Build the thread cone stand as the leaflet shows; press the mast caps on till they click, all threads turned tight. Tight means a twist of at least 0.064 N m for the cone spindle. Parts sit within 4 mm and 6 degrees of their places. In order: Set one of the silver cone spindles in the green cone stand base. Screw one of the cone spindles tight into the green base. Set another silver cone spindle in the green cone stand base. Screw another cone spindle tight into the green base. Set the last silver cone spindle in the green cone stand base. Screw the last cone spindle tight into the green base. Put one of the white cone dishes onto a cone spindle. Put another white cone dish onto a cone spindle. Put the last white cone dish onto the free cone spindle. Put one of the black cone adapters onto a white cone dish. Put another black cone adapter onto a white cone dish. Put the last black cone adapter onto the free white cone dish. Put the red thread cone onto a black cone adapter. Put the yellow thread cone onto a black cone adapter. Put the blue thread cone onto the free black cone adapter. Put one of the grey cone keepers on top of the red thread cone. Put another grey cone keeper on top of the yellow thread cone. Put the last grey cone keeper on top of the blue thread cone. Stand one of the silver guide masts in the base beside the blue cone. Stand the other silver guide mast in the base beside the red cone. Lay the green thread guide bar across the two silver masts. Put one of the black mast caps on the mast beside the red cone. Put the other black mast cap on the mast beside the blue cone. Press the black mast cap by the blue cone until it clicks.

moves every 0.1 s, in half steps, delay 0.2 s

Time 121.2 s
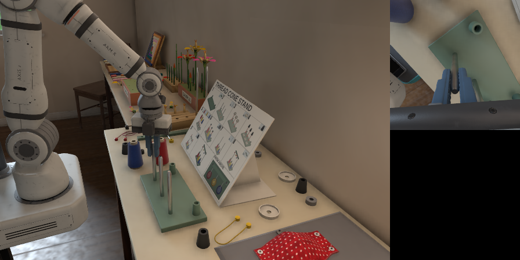C524 R469615459500600501595500470011e398498449

R502500501500540500500
R502500501500538500500
R502500501500540500500
R502500501502562501500
R502500501502592501500
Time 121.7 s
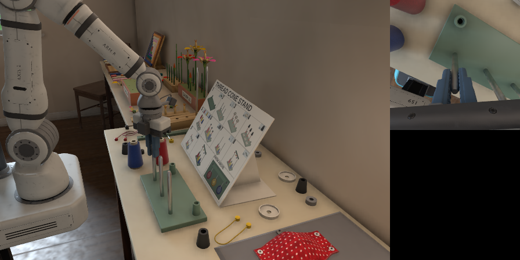C524 R469615459500600501578500438011e398498449

R502500501501612503500
R503500499501616503500
R503500499501616503500
R503500499501614503500
R503500499501592503500
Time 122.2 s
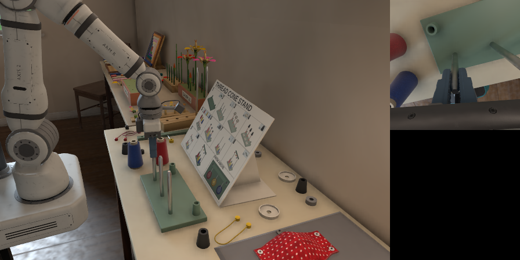C524 R469616459500600500498500400011e398498448

R503500499502564501500
R503500499502546501500
R503500497502540501500
R503500497502538501500
R503500497502540501500
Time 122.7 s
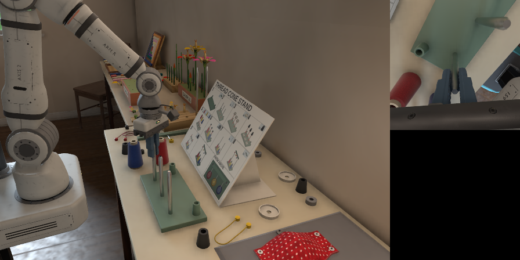C524 R469616459500600500443500418011e398498449

R503500497502562501500
R503500497502592501500
R503500497502610501500
R503500497502616501500
R501500496502618501500
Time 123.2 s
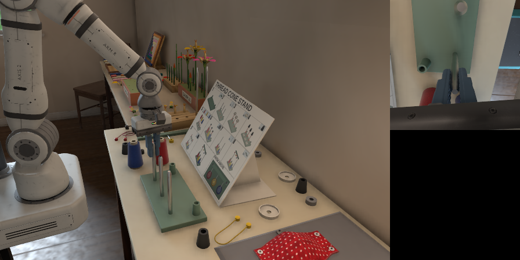C524 R469616459500600500405500468011e398498449

R501500496500618500500
R501500496500616500500
R501500496500616500500
R501500496500618500500
R501500498499614502500
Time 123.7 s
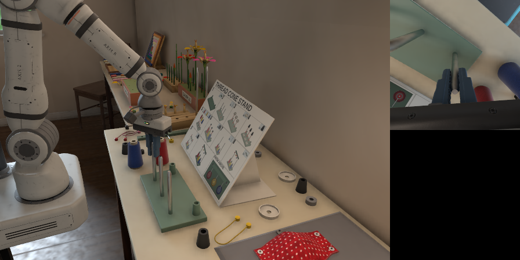C524 R469616459500600501423500564011e398498449

R499500497502580501500
R499500497502536501500
hold
hold
R500500500500500500500
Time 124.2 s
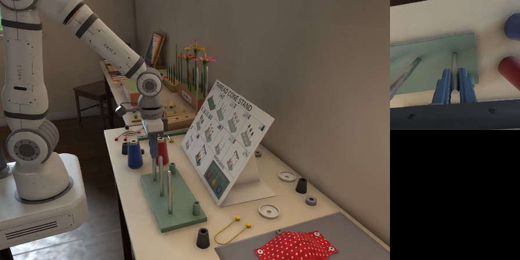C524 R470616459501600501470500595011e398498449

hold
hold
hold
R500500500500500500510
R500500500500500500508
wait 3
R498500499500470500500
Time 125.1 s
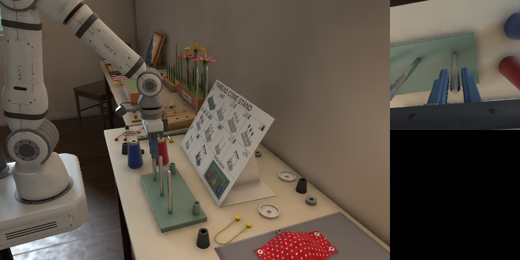C524 R470616459501600500470500596019e398498449

R499500497500426500500
R501500498500396500500
R500500500500386500500
R500500500500382500500
R500498500500382500500
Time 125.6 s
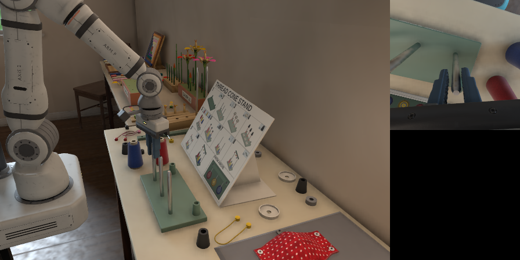C524 R470616459500600501420500560019e398498449

R500498500501384498500
R500500500501384498500
R500500500500382500500
R500500500500382500500
R500500500500384500500
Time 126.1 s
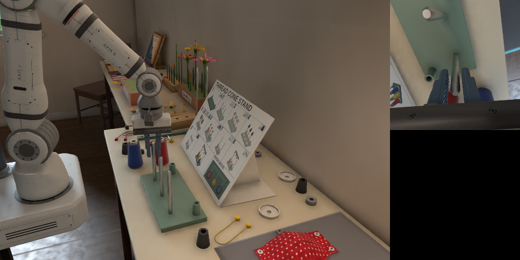C524 R469616459500600501407501463019e398498449

R498500499501384498500
R500500500501384498500
R500500500500382500500
R500500500498382499500
R500500500499382497500
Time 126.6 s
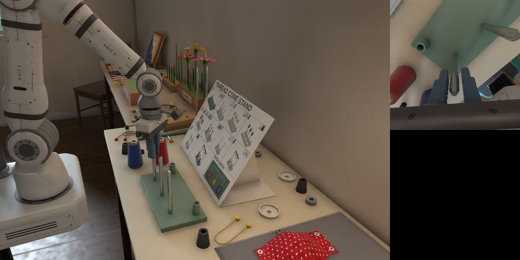C524 R469616459500600501484501401019e398498449

R500500500501384498500
R500498500500384500500
R500500500500384500500
R500500500500384500500
R500500500501384498500
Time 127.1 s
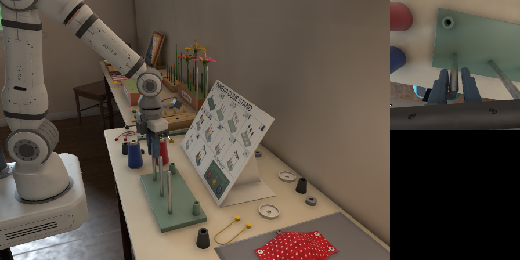C524 R469616459500600501582501443019e398498449

R500500500501382498500
R500500500501382498500
R500500500498384499500
R500500500498384499500
R500498500501384498500
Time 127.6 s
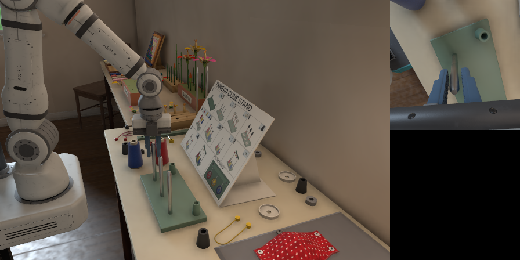C524 R470616459500600501595500531019e398498449

R500498500501412498500
R500500500500456500500
hold
R500500500500498500481
hold
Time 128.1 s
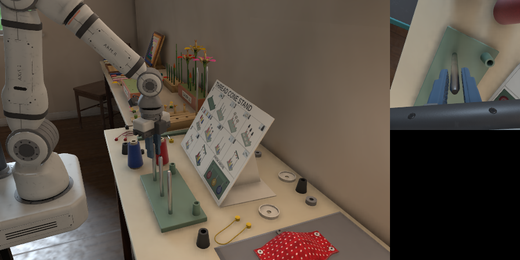C524 R470616459500600501561500579019e398499449

hold
hold
R500500500500502500500
R500500500500530500500
R500500500500572500500
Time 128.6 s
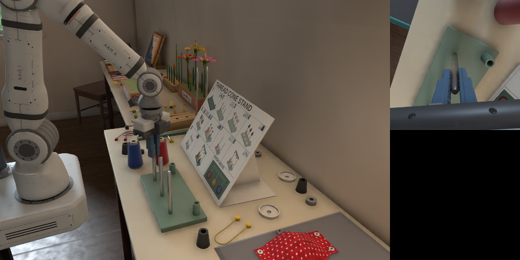C524 R469616459500600500561500579011e398498449

R500500500500604500500
R500500500500616500500
R500500500502616501500
R502500501502616501500
R502500501499616502500
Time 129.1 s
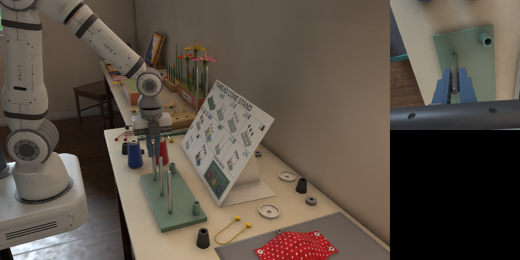C524 R469616459500600501600500509011e398498449

R502500501501618503500
R502500501502618501500
R502500501500618500500
R502500501502598501500
R502500501502568501500
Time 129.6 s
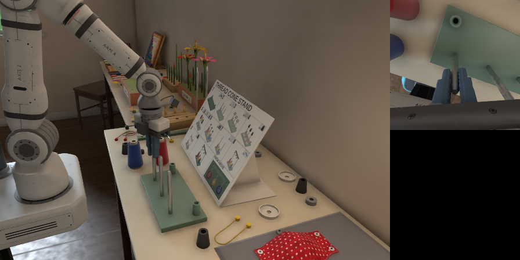C524 R469616459500600500559500420011e398498449

R502500501502546501500
R502500501502540501500
R503500499502540501500
R503500499502538501500
R503500499502556501500
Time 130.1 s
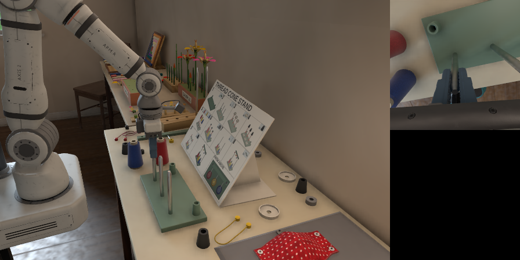C524 R469616459500600500516500401011e398498449

R503500499502586501500
R503500499501608503500
R503500499501616503500
R503500499502618501500
R503500499502618501500
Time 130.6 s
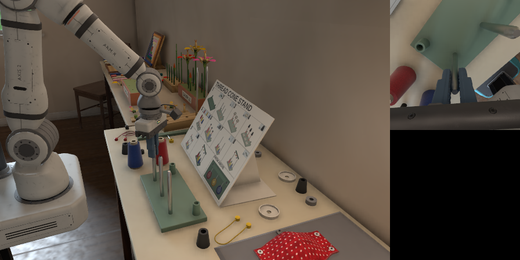C524 R469616459500600500444500417011e398498449

R503500499502598501500
R503500499502568501500
R503500499502546501500
R503500499502540501500
R501500498502540501500
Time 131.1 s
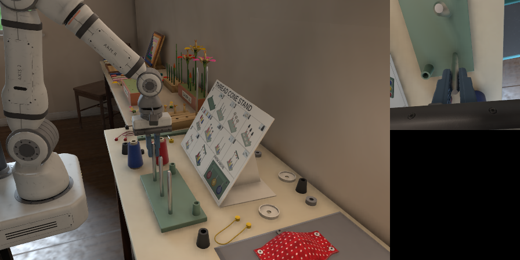C524 R469616459500600500402500480011e398498449

R501500498502540501500
R501500498502558501500
R501500498502586501500
R501500498502608501500
R501500498502616501500
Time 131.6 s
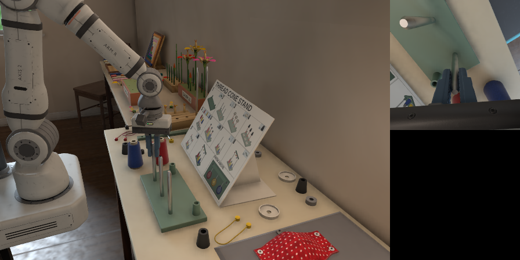C524 R469616459500600500403500525011e398498449

R501500498502616501500
R501500498502616501500
R501500498500588500500
R501500498500546500500
hold
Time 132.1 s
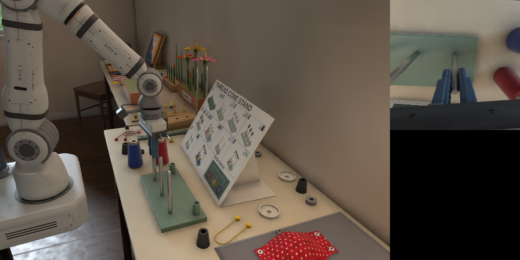C524 R469616459500600500465500594011e398498449

hold
R500500500500498500510
R500500500500498500508
hold
hold
hold
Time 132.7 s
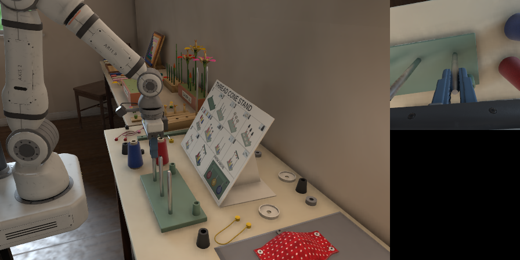C524 R470616459500600500470500595019e398499449

R500500500500472500500
R500500500500428500500
R500500500501394498500
R500498500501384498500
R498498499500382500500
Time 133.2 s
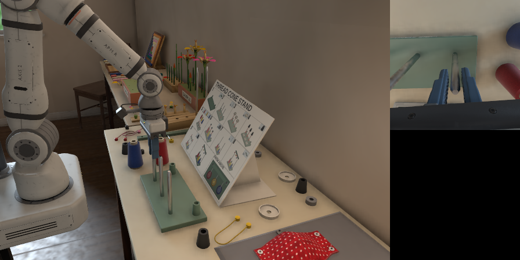C524 R470616459500600500441500581019e398498449

R500500500500382500500
R500500500500382500500
R500500500500382500500
R500500500500382500500
R500500500501382498500
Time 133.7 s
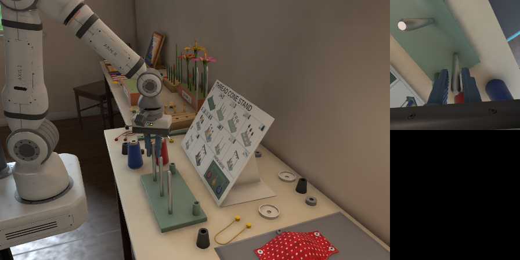C524 R469616459500600501400500491019e398498449

R501500498501384498500
R500498500500384500500
R500500500500382500500
R500500500500382500500
R498500499501382498500
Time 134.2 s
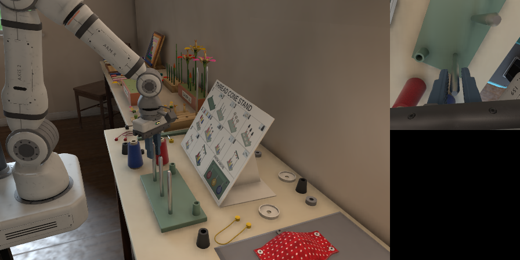C524 R470616459500600501456501410019e398498449

R500500500501382498500
R500500500500382500500
R500500500498382499500
R500500500499382497500
R500500500501382498500
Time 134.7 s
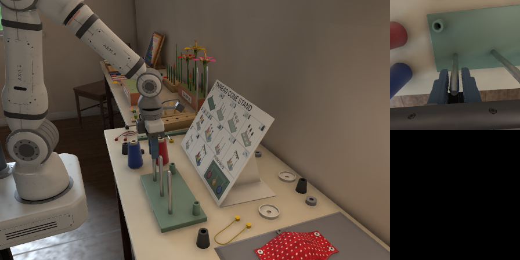C524 R470616459500600501554501416019e399499449

R500498500500382500500
R500500500500382500500
R500500500501382498500
R500500500501384498500
R500500500501384498500
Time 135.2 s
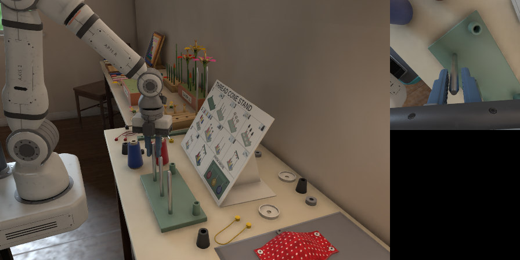C524 R469616459500600501600500504019e398499449

R500500500498382499500
R501500498498382499500
R500498500500382500500
R500498500501412498500
R500500500501456498500
